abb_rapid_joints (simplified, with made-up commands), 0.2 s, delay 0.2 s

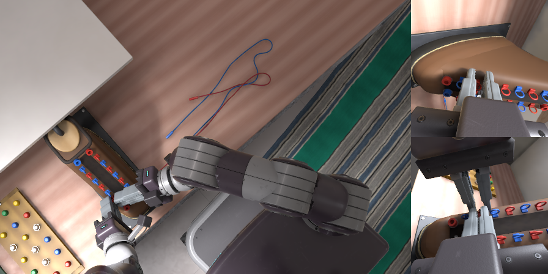R joints -28 52 23 112 -33 -75 -53, 407 139 982, 44 83 -36, 71 -7 70, 6. L joints 10 17 53 115 -29 -51 98, 417 171 975, 67 -28 -69, 70 -6 71, 16. Torso joints 803. Base. Camera 258 -5 2266, 8 -9 -99, -73 -69 0
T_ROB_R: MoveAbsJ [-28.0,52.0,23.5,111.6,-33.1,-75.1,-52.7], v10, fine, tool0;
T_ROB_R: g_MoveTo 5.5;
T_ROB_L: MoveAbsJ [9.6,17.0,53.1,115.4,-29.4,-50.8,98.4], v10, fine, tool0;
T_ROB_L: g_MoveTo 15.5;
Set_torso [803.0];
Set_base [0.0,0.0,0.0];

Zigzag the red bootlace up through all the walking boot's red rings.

T_ROB_R: MoveAbsJ [-28.1,52.3,23.4,111.2,-33.4,-75.2,-52.5], v10, fine, tool0;
T_ROB_R: g_MoveTo 0.0;
T_ROB_L: MoveAbsJ [9.7,17.2,53.1,115.3,-29.9,-50.7,98.3], v10, fine, tool0;
